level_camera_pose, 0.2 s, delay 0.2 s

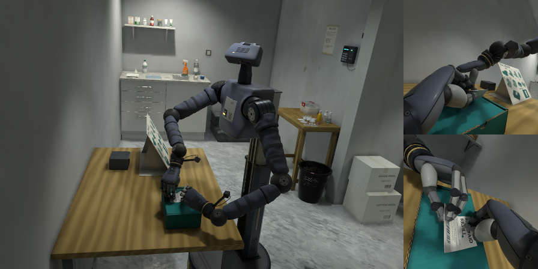R -77 772 1266, 4 99 -12, -30 -10 -95, 0, tips 14 46 122, 21 50 125, 4 47 123, -12 51 122, -28 53 109. L -7 740 1265, -33 33 89, 77 64 5, 0, tips 15 -41 124, 22 -53 125, 4 -51 125, -12 -49 121, -27 -50 110. Base. Camera 861, 3 34 94, 100 -8 0
R481693566504599488470490405000t500500500i500500500m500500500r500500500l500500500 L498685566467533589577564505000t500500500i500500500m500500500r500500500l500500500 B500500500

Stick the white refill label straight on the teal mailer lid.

R481697567504599490469491405000t507535477i498477487m501492496 Lt500495498i499503499m501501499r500501500
